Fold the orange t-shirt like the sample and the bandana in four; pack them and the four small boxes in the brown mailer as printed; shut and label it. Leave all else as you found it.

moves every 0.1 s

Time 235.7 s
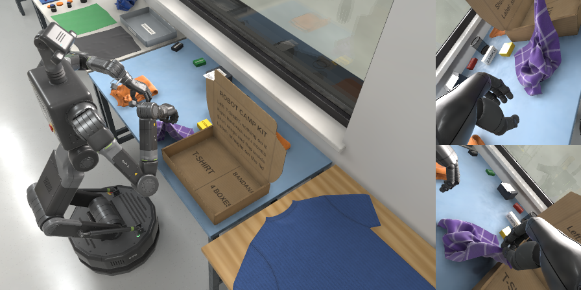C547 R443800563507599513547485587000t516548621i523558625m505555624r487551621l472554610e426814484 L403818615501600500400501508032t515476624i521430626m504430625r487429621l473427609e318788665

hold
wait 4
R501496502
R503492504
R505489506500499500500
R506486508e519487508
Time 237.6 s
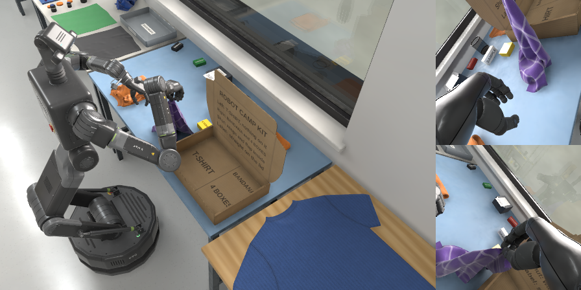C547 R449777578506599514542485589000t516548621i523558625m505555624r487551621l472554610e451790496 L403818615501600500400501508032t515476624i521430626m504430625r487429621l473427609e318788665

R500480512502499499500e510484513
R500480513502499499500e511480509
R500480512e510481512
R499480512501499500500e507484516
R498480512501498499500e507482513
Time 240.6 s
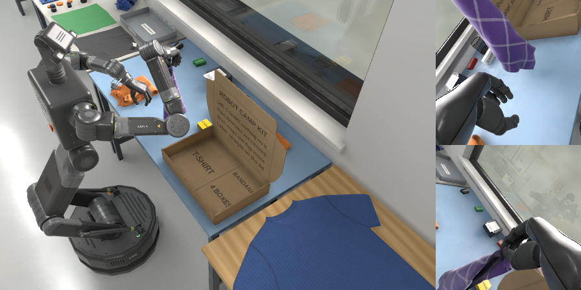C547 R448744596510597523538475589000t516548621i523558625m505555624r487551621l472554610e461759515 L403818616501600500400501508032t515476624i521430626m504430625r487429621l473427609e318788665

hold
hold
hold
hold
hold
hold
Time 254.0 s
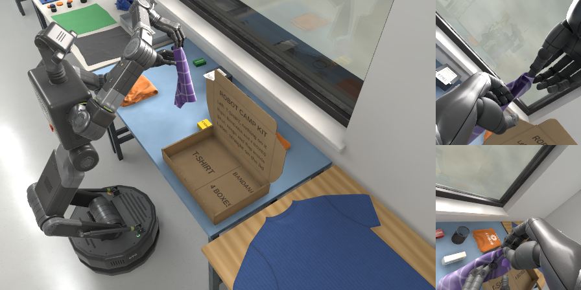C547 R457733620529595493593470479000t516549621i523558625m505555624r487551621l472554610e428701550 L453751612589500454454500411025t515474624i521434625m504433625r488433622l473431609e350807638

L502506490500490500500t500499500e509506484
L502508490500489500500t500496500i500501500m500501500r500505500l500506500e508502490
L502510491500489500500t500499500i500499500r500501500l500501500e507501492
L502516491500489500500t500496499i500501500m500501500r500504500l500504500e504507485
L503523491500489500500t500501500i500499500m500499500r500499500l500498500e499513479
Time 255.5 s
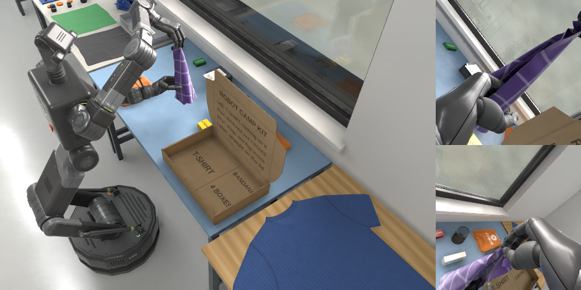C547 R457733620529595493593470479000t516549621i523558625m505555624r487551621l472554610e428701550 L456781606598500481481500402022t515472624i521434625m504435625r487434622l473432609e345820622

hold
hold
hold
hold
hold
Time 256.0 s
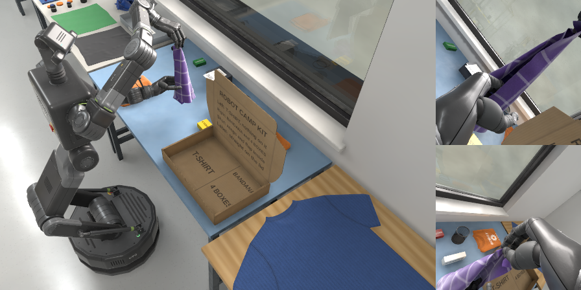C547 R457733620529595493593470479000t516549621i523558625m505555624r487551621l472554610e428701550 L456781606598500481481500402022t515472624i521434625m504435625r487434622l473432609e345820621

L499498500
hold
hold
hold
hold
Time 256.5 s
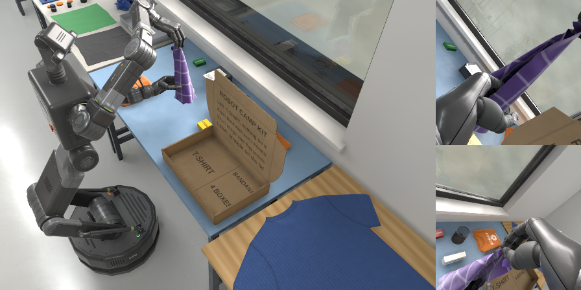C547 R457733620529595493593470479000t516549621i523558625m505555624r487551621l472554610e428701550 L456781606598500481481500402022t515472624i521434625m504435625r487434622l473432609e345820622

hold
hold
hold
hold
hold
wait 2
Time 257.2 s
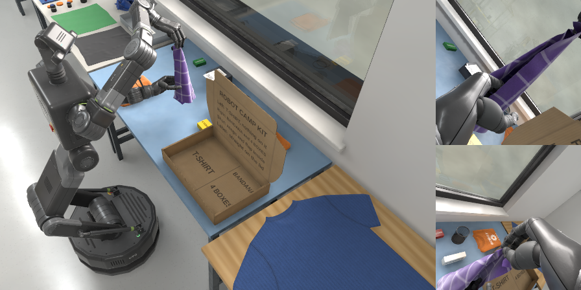C547 R457733620529595493593470479000t516549621i523558625m505555624r487551621l472554610e428701550 L456781606598500481481500402022t515472624i521434625m504435625r487434622l473432609e345820622

L499504499t500499500r500502500l500502500
L498509500t500495499i500502500m500501500r500506500l500505500
L497516502500501500500t500499500i500501500r500501500l500501500
R499499499 L497521503500502500500t500498500r500504500l500503500e485502506
L496524504500503500500t501493498i500503499m500502499l500502500e483502507
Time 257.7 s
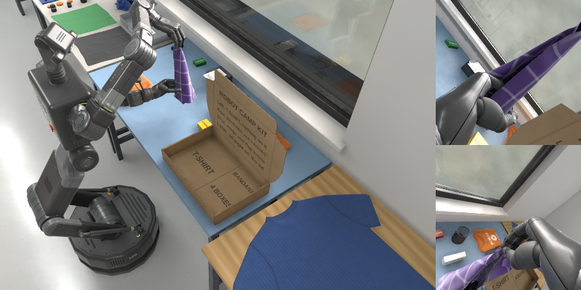C547 R457733620529595493593470479000t516549621i523558625m505555624r487551621l472554610e428701550 L455787607598500480480500402019t515469624i521435625m504436625r487437622l473435609e340821622

L496526503500503499500t500501500i500500501m500501500r500501500l500501500e482503505
L496526503500502500500t500497500i500502500m500501500r500502500l500502500
L496523502500502500500t499503502i500500501m500501501r500498500l500498500e485505496
L497518502500502500500t499500500i500502499m500501500r500502500l500502500e487505495
L498512501t500502500i500501500r500498500l500498500
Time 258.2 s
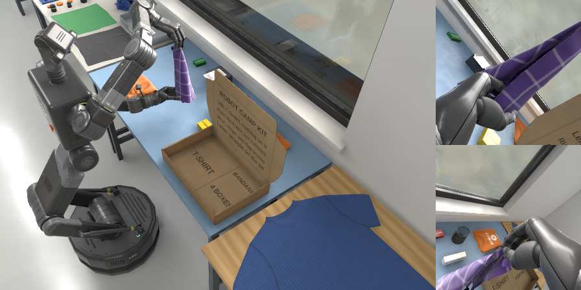C547 R457733620529595493593470479000t516549621i523558625m505555624r487551621l472554610e428701550 L454800609597500476476500403015t515468624i521437625m504437625r487439622l473437609e332823622

L498506500t500501500
hold
hold
hold
hold
hold
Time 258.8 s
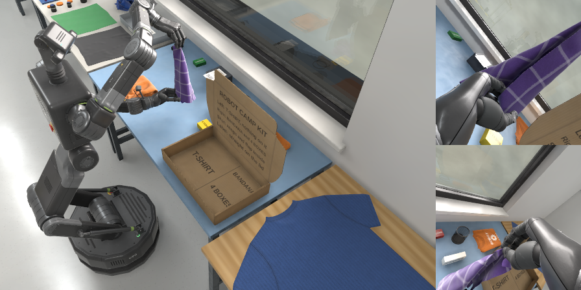C547 R457733620529595493593470479000t516549621i523558625m505555624r487551621l472554610e428701550 L453802609597500475475500403016t515469624i521438625m504438625r487438622l473435609e331823622

L498499503500502500500
L496499507500504500500e492499506
L494499509501504500500e489500505
L494499508500504500500e490500505
hold
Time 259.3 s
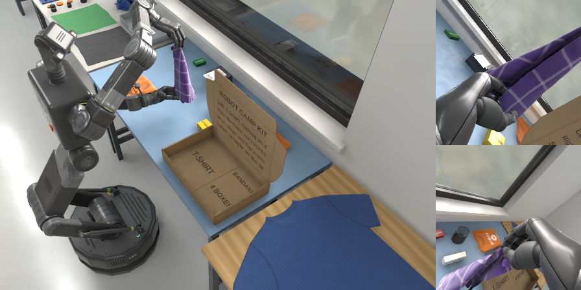C547 R457733620529595493593470479000t516549621i523558625m505555624r487551621l472554610e428701550 L451802613595500470470500405016t515469624i521438625m504438625r487438622l473435609e327823625

hold
hold
Lt500499500r500504500l500504500
Lt501493498i500504499m500501500r500505500l500506500
Lt500498500i500502500m500502500r500501500l500501500
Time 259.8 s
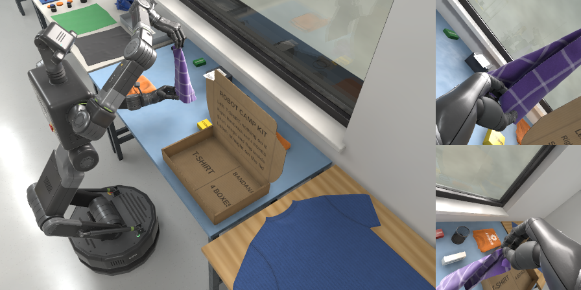C547 R457733620529595493593470479000t516549621i523558625m505555624r487551621l472554610e428701550 L451802613595500469469500405013t515467624i521439625m504438625r487441622l473439609e326823625

Lt500496499i500502499m500501500r500502500l500502500
Lt501490497i500505498m500503499r500502500l500502500
Lt500500501i500501500m500501500r500501500l499501500
Lt501494498i500503499m500502499r501502500l500502500
Lt502484493i499509497m500505498r500502500l500502500
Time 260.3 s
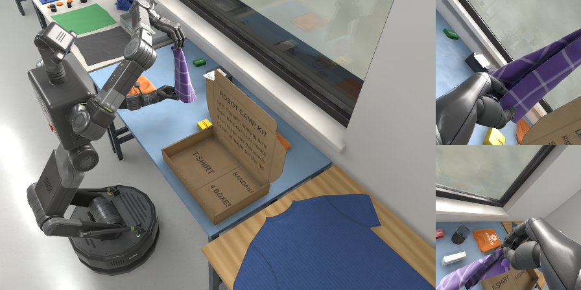C547 R457733620529595493593470479000t516549621i523558625m505555624r487551621l472554610e428701550 L451802613595500469469500405004t516461623i521443624m504441625r487443622l473441609e326823625

Lt503475488i499514495m500508497r500503500l500503500
Lt502480490i499512496m500506498
Lt503479489i499515494m500505498
Lt503479489i499516493m501506498r500502500l500501500
Ll500501500
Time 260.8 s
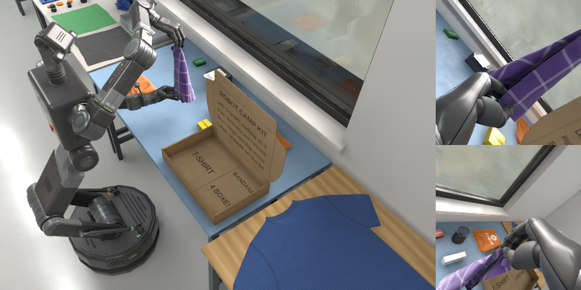C547 R457733620529595493593470479000t516549621i523558625m505555624r487551621l472554610e428701550 L451802613595500469469500405000t515455621i520443625m504445623r487446622l473444609e326823625

Lt504479489i500517493l500502500
Lt504478489
Lr500501500
Li500518493m500506498
hold
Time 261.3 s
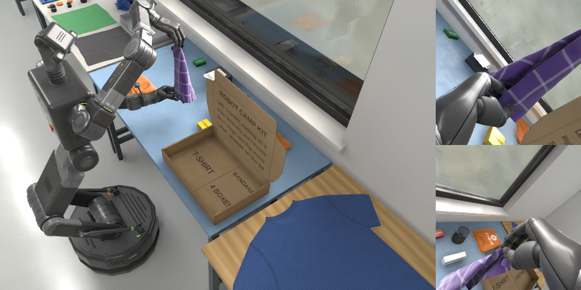C547 R457733620529595493593470479000t516549621i523558625m505555624r487551621l472554610e428701550 L451802613595500469469500405000t516454621i521442625m505445624r487448622l473446609e326823625

Lt503478488m500507497l500501500
Lt502478488i497519492m500507497r500501500
hold
L500500499
hold
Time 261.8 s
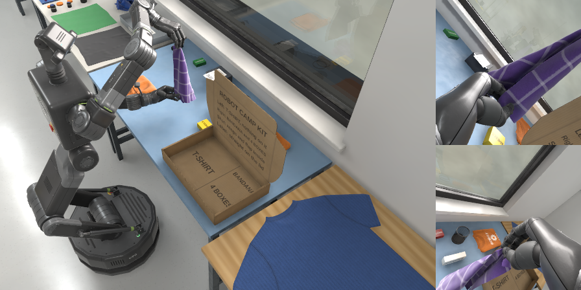C547 R457733620529595493593470479000t516549621i523558625m505555624r487551621l472554610e428701550 L451802613595500469469500405000t515453621i518442625m504446624r487449622l473447609e326823625

hold
hold
hold
hold
hold
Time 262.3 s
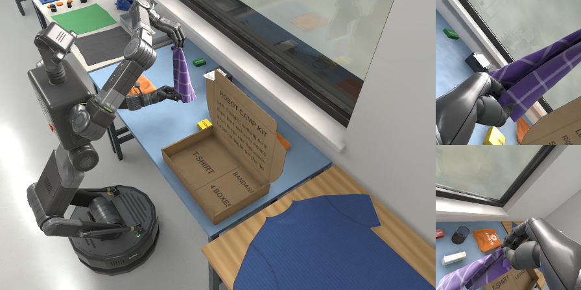C547 R457733620529595493593470479000t516549621i523558625m505555624r487551621l472554610e428701550 L451802613595500469469500405000t515453621i518442626m504446624r487449622l473447609e326823625

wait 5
L499499500501500500500
R499499497 L496499502502501501500
R498499495501501501500 L491497506504502503500
R497498494501502502500 L486496510506503506500
R497498493501501502500 L483494512507503507500
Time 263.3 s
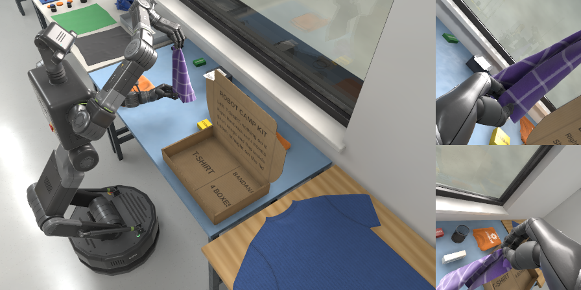C547 R456733618527596494593472477000t516549621i523558625m505555624r487551621l472554610e429701549 L448802616594506467467503406000t515453621i518442626m504446624r487449622l473447609e323821631

R496499491501501502500 L481492515509504508500e485478538
R496500489501502503500 L480491517510505509500e484472542
R496500489501502503500 L479490517510505509500e483469540
R496501490500502503500e501495493 L480489516510505509500e484467537
R496501490501502503500e499493492 L480487516510505510500
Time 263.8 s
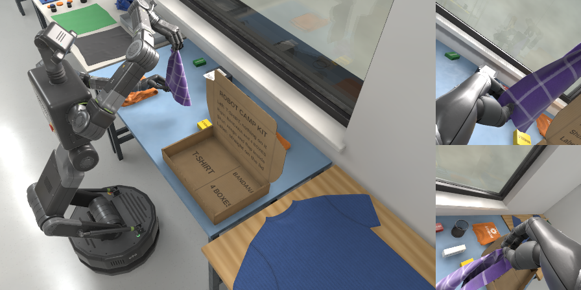C547 R454733614523597494594477474000t516549621i523558625m505555624r487551621l472554610e431700545 L437799625589527463458513410000t515453621i518442626m504446624r487449622l473447609e315806651

R496501489501502503500e500493491 L480485516510505510500
R496501489501502503500e501494491 L481485514510505510500
R496501489501502503500e501494492 L483484514511505509500
R496503489501502503500e501495492 L483484513511505509500
R496503489501502503500e501495491 L483483513510505510500
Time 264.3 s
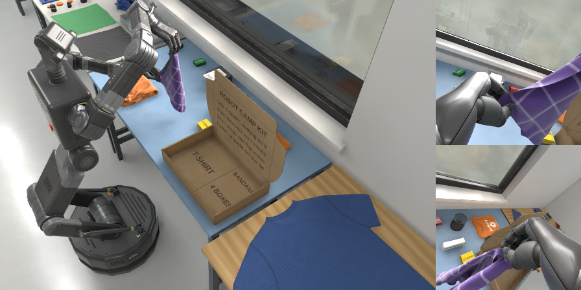C547 R452735609517598496594482470000t516549621i523558625m505555624r487551621l472554610e431696541 L426792633578550463447521418000t515453621i518442626m504446624r487449622l473447609e307786666

R496503489501501503500e500494492 L484482512510504510500
R496503489501501503500e500494492 L485481511510504509500
R496503489501502503500e500495492 L485480510510505510500
R496503489501502503500e500495493 L486479509510505510500
R496504490501502503500e500495492 L487479509510505510500
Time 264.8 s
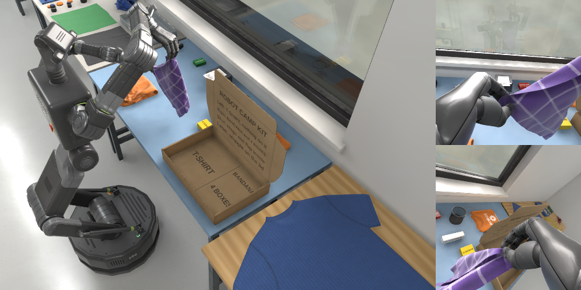C547 R449737604512599497594488467000t516549621i523558625m505555624r487551621l472554610e432693536 L418783640565569468437525427000t515453621i518442625m504446624r487449622l473447609e301767672

R496505490501502503500e499495492 L488479508510505509500
R496505489501502503500e499495492 L489478507510505509500
R496505489501502503500e500496492 L489478505510505510500
R496506489501502503500e502497492 L490477504511505510500
R496506489501501503500 L491478503510505510500
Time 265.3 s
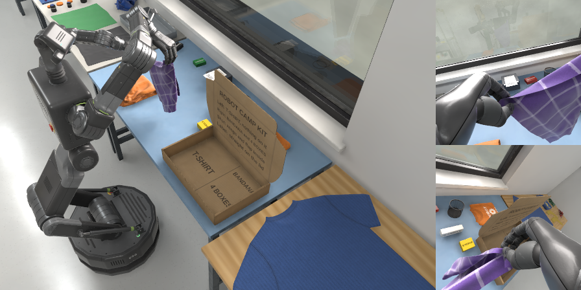C547 R447741600507600499593493464000t516549621i523558625m505555624r487551621l472554610e432691531 L411772645548585477426525438000t515453621i518442625m504447624r487449622l473447609e300757673

R496507490501501504500 L493477503510505510500
R497507490501502504500 L493477502510505510500
R497507490501502503500 L494477500510504509500
R496507489501502503500 L494477499510504509500
R496508489501502503500e502499493 L495477497511505510500
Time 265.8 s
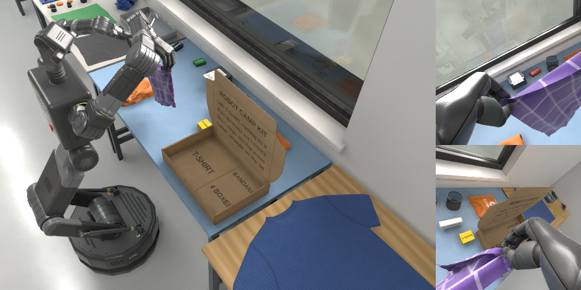C547 R445745595500600500592500461000t516549621i523558625m505556624r487551621l472554610e435692527 L406761647531595490417522449000t516453621i518442625m504447624r487449622l473447609e307750675

R496508489500502503500e499497493 L496477496510505510500
R496508490500501503500e498496493 L497478495509505509500
R497507492501501502500e499496494 L498481495508504508500
R498505493501501502500e500498495 L499486495507503506500
R498503494 L499490496505502504500
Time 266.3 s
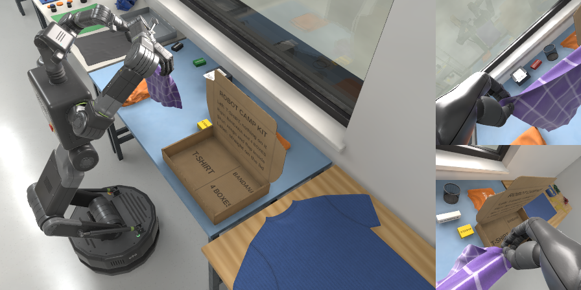C547 R443749591496600502591504459000t516549621i523558625m505556624r487551621l472554610e435690523 L404751645516599504410516459000t516453621i518442625m504447624r487449622l473447609e317742675

R499502496 L500494497
R499500498500501500500
hold
L499499499
hold
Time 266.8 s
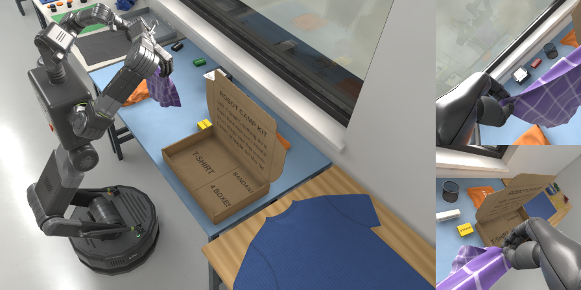C547 R442750590495600502591505458000t516549621i523558625m505556624r487551621l472554610e435690523 L404750645514599506410515460000t516453621i518442625m504447624r487449622l473447609e319741675

hold
R501499497
hold
hold
hold
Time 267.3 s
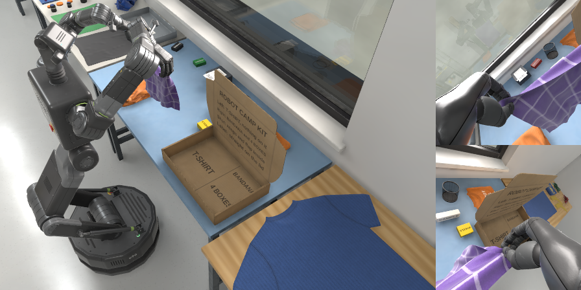C547 R443750590495600502591505458000t516549621i523558625m505555624r487551621l472554610e435691523 L404750645514599506410515460000t516453621i518442625m504447624r487449622l473447609e319741675

hold
hold
hold
hold
hold
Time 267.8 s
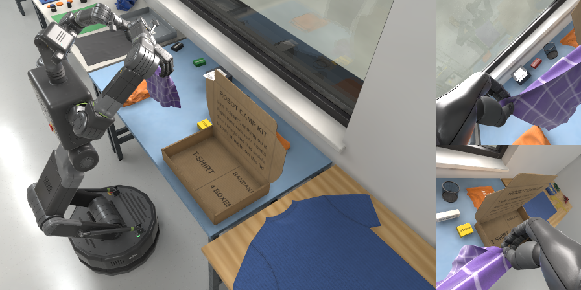C547 R443750590495600502591505458000t516549621i523558625m505555624r487551621l472554610e435691523 L404750645514599506410515460000t516453621i518442625m504447624r487449622l473447609e319741675

hold
hold
hold
hold
hold
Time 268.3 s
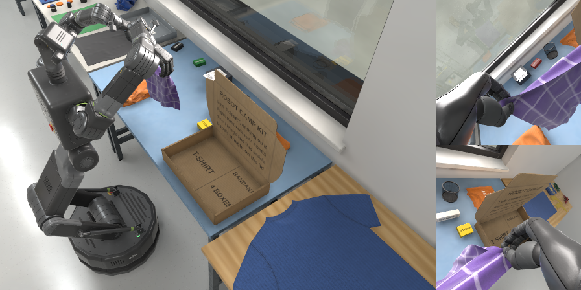C547 R443750590495600502591505458000t516549621i523558625m505555624r487551621l472554610e435691523 L404750645514599506410515460000t516453621i518442625m504447624r487449622l473447609e319741675

B497500500
B489499500
R499498497 B476497500
L496497495501500500500 B464495500
L495496494 B454494499
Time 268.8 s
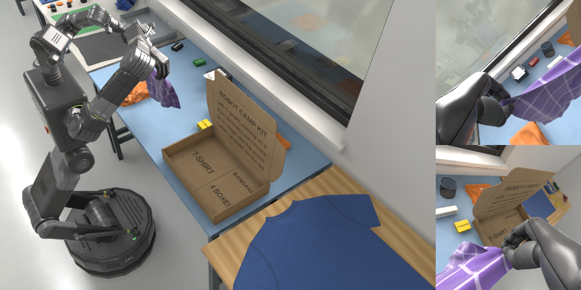C547 R437750585495600501591505458000t516549621i523558625m505555624r487551621l472554610e428690516 L398751640513599505410514460000t516453621i518442625m504447624r487449622l473447609e312741669

B447494499
B442493499
B440493499
B442493499
B445494500
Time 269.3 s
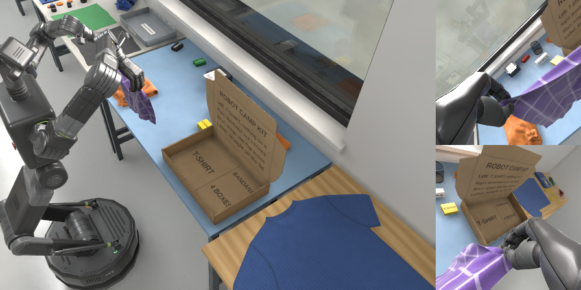C547 R413750562495600502591505458000t516549621i523558625m505555624r487551621l472554610e405691495 L374750618514599506410515460000t516453621i518442625m504447624r487449622l473447609e290741648

B451494500
B460495500
B471497500
B483498500
hold
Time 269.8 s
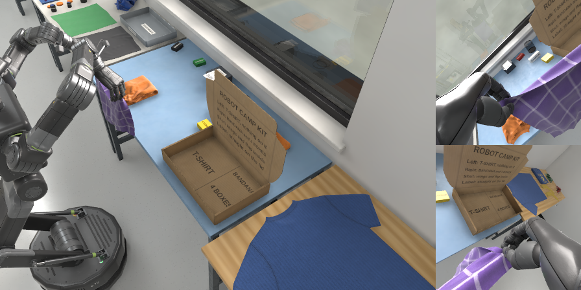C547 R397749549496600502591505458000t516549621i523558625m505555624r487551621l472554610e390691482 L359750604514599506410515460000t516453621i518442625m504447624r487449622l473447609e275741635

hold
L503500501
hold
hold
hold
